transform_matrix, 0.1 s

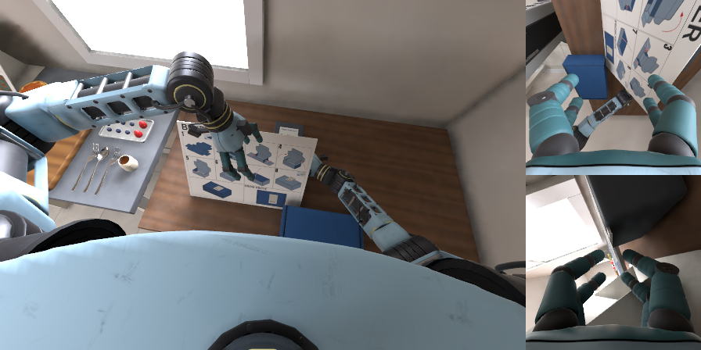R 506 -50 863, 56 81 -18, -34 2 -94, 22, tips 18 -19 131, 19 20 131, -19 19 131, -19 -19 131. L 348 68 1091, -2 -34 -94, 100 -7 0, 90, tips 19 53 132, 19 -53 131, -19 -53 131, -19 53 131. Base. Head 6 66. Camera 113 7 1519, 40 4 -91, 11 -99 0
right matrix: 0.759 -0.340 0.555 0.506 -0.585 0.018 0.811 -0.050 -0.286 -0.940 -0.185 0.863; gripper: 0.022; thumb: 0.018 -0.019 0.131; index: 0.019 0.020 0.131; middle: -0.019 0.019 0.131; ring: -0.019 -0.019 0.131
left matrix: 0.063 0.998 -0.022 0.348 0.939 -0.067 -0.338 0.068 -0.339 0.001 -0.941 1.091; gripper: 0.090; thumb: 0.019 0.053 0.132; index: 0.019 -0.053 0.131; middle: -0.019 -0.053 0.131; ring: -0.019 0.053 0.131
base: 0.000 0.000 0.000
head: 0.106 1.150

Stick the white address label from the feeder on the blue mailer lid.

right matrix: 0.758 -0.340 0.556 0.510 -0.587 0.016 0.810 -0.041 -0.284 -0.940 -0.188 0.862; gripper: 0.015; thumb: 0.018 -0.014 0.131; index: 0.019 0.016 0.131; middle: -0.019 0.013 0.131; ring: -0.019 -0.015 0.131
left matrix: 0.063 0.998 -0.021 0.348 0.939 -0.067 -0.339 0.068 -0.339 0.002 -0.941 1.091; thumb: 0.019 0.053 0.131; index: 0.019 -0.054 0.131; middle: -0.019 -0.054 0.131; ring: -0.019 0.054 0.131
